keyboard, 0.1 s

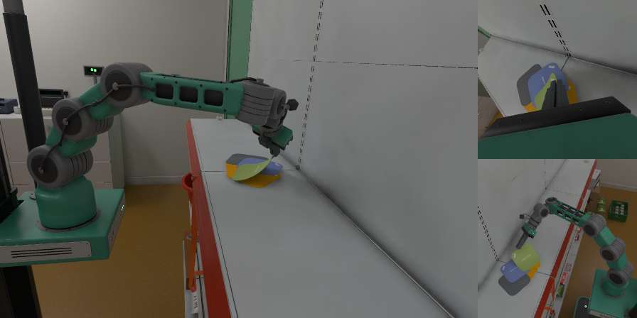R 134 270 881, 23 69 69, 78 29 -55, 2. Camera 1417, 2 33 95, 100 -6 0

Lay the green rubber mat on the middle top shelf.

> z2
